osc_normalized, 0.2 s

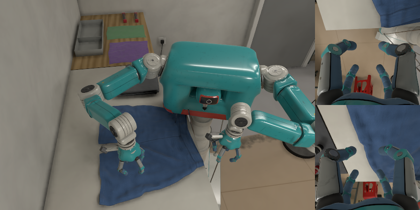R 499 -255 165, 5 10 -99, -85 53 1, 60, tips 0 -37 123, 36 0 123, 0 37 123, -37 0 123. L 374 82 155, 6 -8 -99, -48 -88 4, 59, tips 0 36 123, 36 0 123, 0 -36 123, -36 0 123. Base. Camera 958 -75 946, -71 -13 -69, -19 98 0

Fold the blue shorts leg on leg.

[0.123, -0.142, -0.038, -0.062, 0.019, 0.081, 0.05, 0.000, 0.000, 0.000, 0.000, 0.000, 0.000, 0.000, 0.000, 0.000, 0.000, 0.000, 0.000, -0.043, -0.140, -0.047, 0.043, 0.042, 0.125, 0.06, 0.000, 0.000, 0.000, 0.000, 0.000, 0.000, 0.000, 0.000, 0.000, 0.000, 0.000, 0.000, 0.000, 0.000, 0.000]
